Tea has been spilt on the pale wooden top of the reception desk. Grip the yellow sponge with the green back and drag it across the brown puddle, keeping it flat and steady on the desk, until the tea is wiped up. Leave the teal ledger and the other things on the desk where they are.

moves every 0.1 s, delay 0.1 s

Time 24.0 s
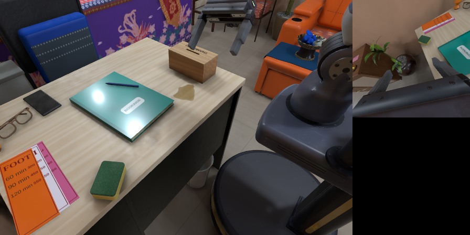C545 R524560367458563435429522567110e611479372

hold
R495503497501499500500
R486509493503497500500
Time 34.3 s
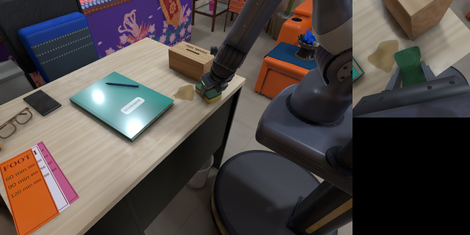C545 R533628412485590542588493547050e562494383

R479501498
R480501499
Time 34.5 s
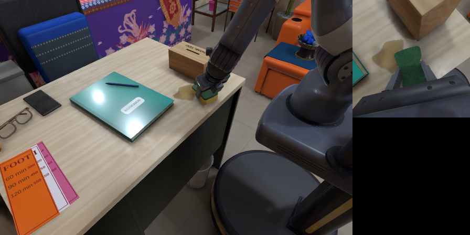C545 R529628411485590542588493547050e561495382

R482500500
R480500503
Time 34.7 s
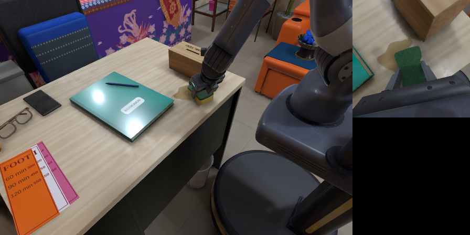C545 R524628411485590542588493547050e559496382

R476501505
R473501507
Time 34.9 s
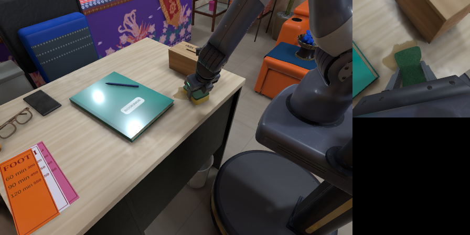C545 R519628412485590542588493547050e557497382

R471500509
R470500511
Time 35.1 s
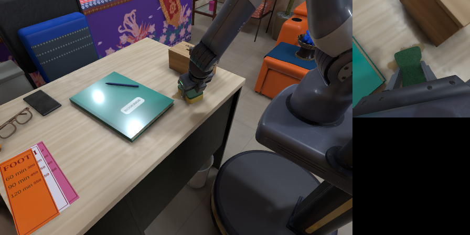C545 R515628413485590542588493547050e556498382

R470501512
R473501512
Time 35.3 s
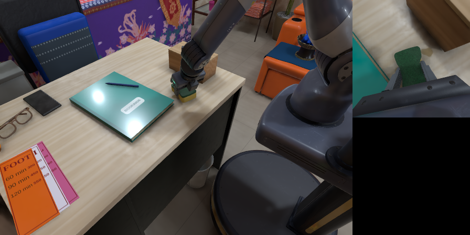C545 R508628416485590542588493547050e554500383

R474500512
R478501512
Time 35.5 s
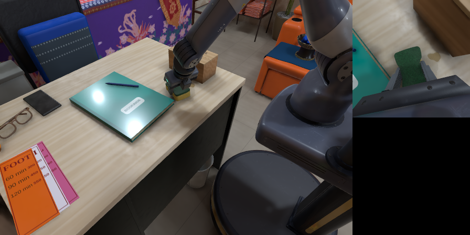C545 R503628418485590542588492547050e552502384

R484501512
R490500513
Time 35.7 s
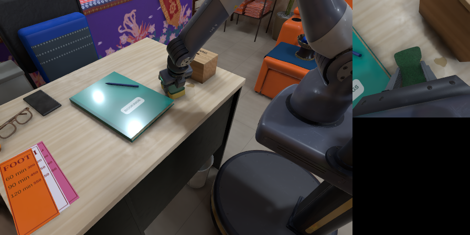C545 R498628420485590542588493547050e550504386

R495500514
R501501514
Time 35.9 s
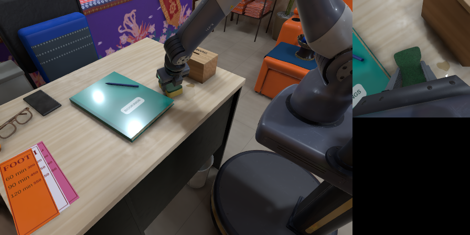C545 R496628423485590542588493547050e549505387

R506501513
R512500509
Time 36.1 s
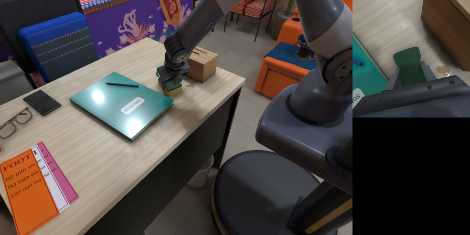C545 R497628426485590542588493547050e549505389

R516500505
R518501499
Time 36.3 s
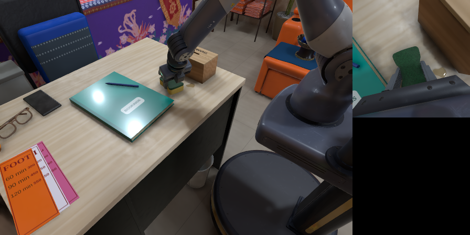C545 R499628427484590542588493547050e550504390

R520501494
R524500490
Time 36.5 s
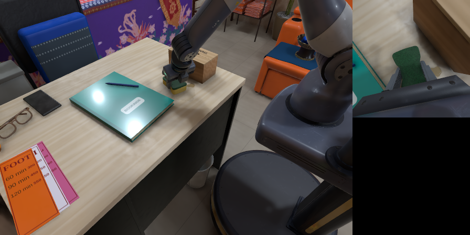C545 R504628426484589542588493547050e552503390

R528500488
R530500487
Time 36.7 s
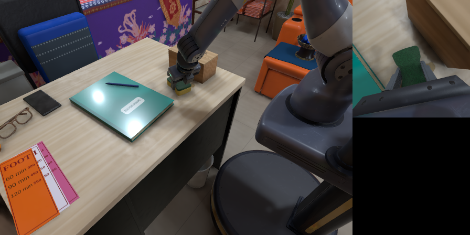C545 R509628424484589542588493547050e554501389

R530500486
R530501486
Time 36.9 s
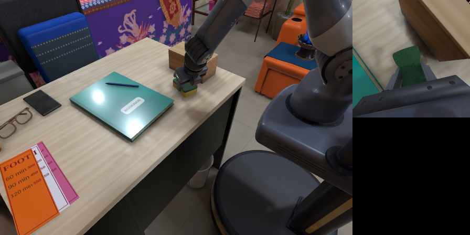C545 R514628422484589542588493547050e555500388

R529501486
R529500486
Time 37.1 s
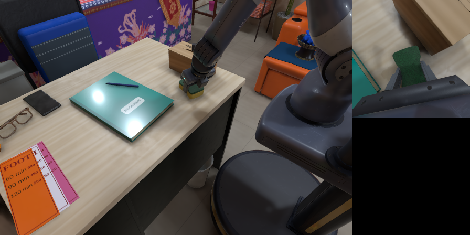C545 R520628419484589542588493547050e557498387

R528500486
R523499489
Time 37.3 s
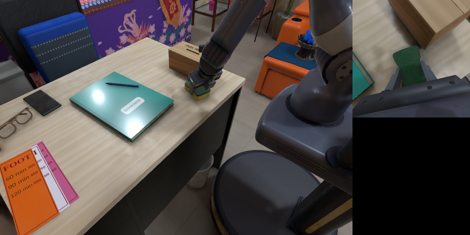C545 R526628416484589542588493547050e559496385

R518498492
R511499495
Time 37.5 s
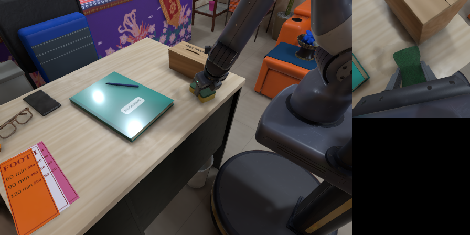C545 R530628414484590542588493547050e561495384

hold
hold
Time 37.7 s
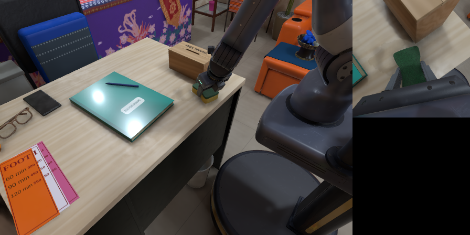C545 R531628413484590542588493547050e562494383

hold
R501500500500500500533
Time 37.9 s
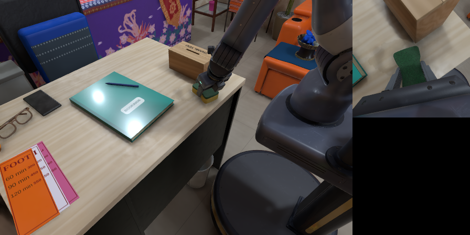C545 R531628413485590542588493547050e562494383

hold
hold
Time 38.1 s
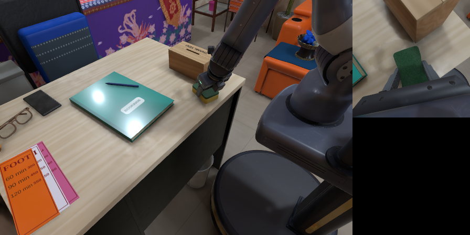C545 R531628413485590542588493547067e562494383

hold
hold
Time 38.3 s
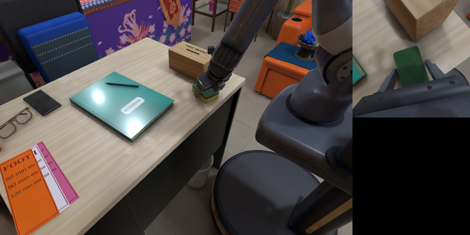C545 R531628413485590542588493547083e562494383

hold
R501494499500500500508
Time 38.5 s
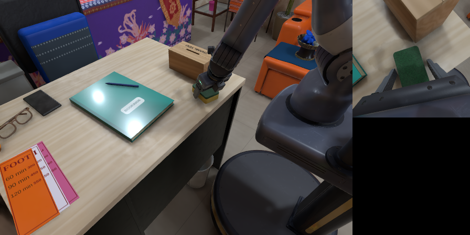C545 R531628413485590542588493547083e562494383

R501485497
R502475496
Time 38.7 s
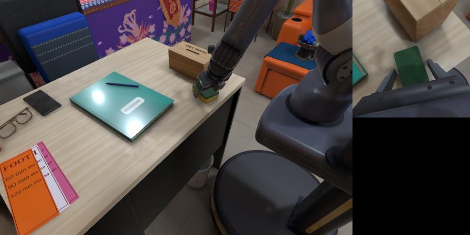C545 R532626412485590542588493547088e563494383

R503465494
R504460492
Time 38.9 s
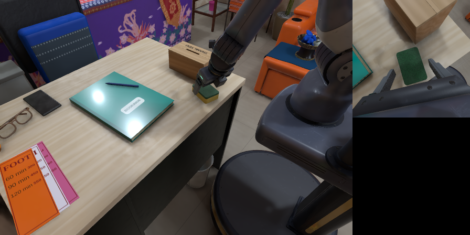C545 R532618411485590542588493547091e573488380

R504461491
R503468492
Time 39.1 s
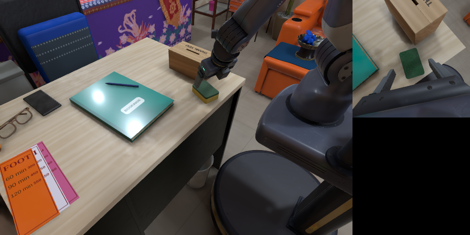C545 R533609409484590542588493547091e583483377

R502475494
R502484497
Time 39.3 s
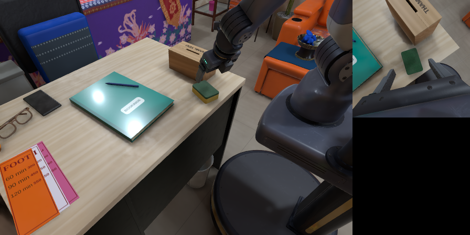C545 R533604408484590542588493547091e587482376

hold
hold
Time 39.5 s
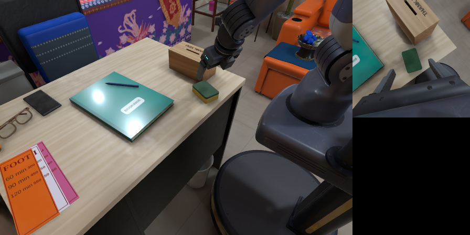C545 R534601407485590542588493547091e591481375

hold
hold
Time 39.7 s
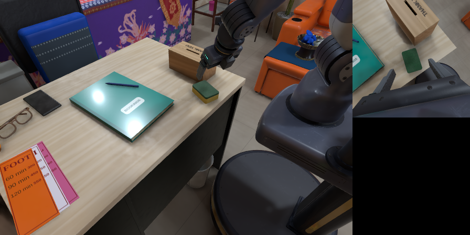C545 R534602407485590542588493547091e591481375

hold
R500500501
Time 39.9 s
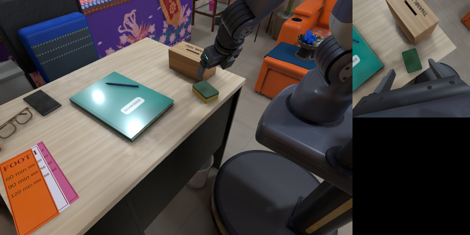C545 R534602407485590542588493547091e591481375

hold
hold
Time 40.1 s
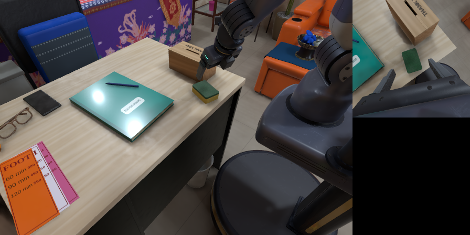C545 R533602407485590542588493547091e591481375

hold
hold
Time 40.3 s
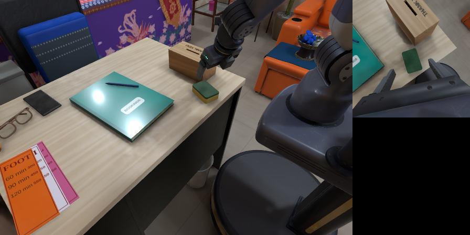C545 R533602407485590542588493547091e591481375

hold
hold
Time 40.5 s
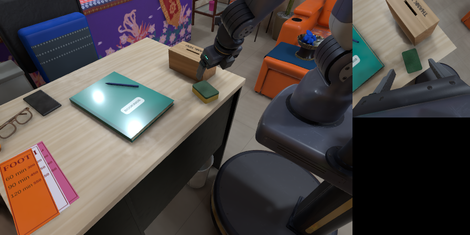C545 R533602407485590542588493547091e591481375

hold
hold
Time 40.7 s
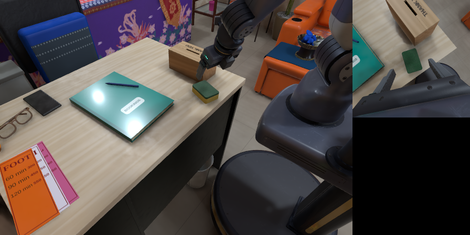C545 R533602407485590542588493547091e591481375

hold
hold
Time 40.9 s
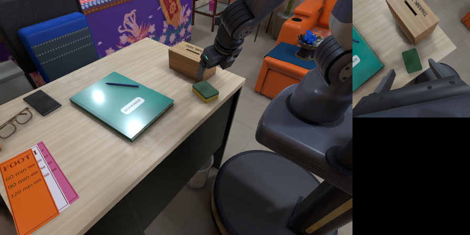C545 R533602407485590542588493547091e591481375

hold
hold
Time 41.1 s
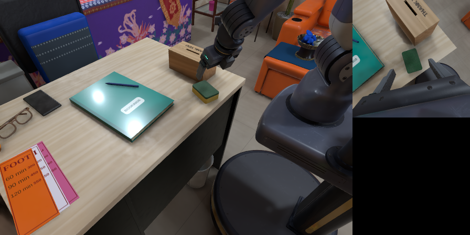C545 R533602407485590542588493547091e591481375

hold
hold
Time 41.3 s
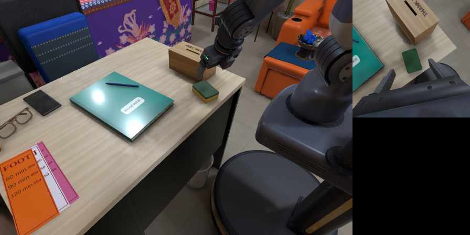C545 R533602407485590542588493547091e591481375

hold
hold
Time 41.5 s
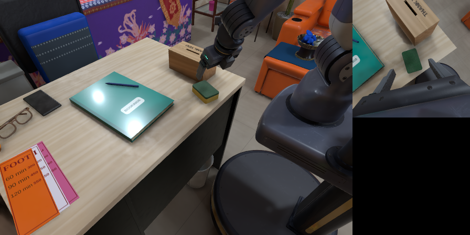C545 R533602407485590542588493547091e591481375

done
